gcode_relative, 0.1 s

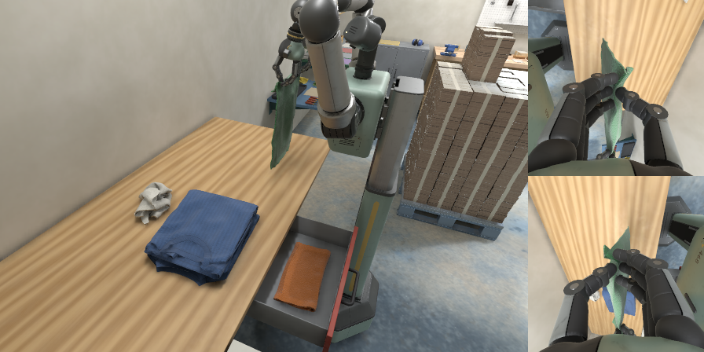R 321 -96 1307, 21 0 -98, -98 -2 -21, 2, tips 0 -8 143, 23 5 144, 0 12 147, -23 5 144. L 318 113 1306, 20 1 -98, 98 2 20, 3, tips 0 8 143, 23 -6 144, 0 -12 147, -23 -7 145. Base. Camera -59 1190 1635, 32 -77 -55, -92 -40 3

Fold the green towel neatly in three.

T1 G91 G1 X8.6 Y-0.1 Z-18.1 A0.0 B0.0 C0.0 S0.0
T2 G91 G1 X8.1 Y-0.1 Z-18.1 A0.0 B0.0 C0.0 S0.0
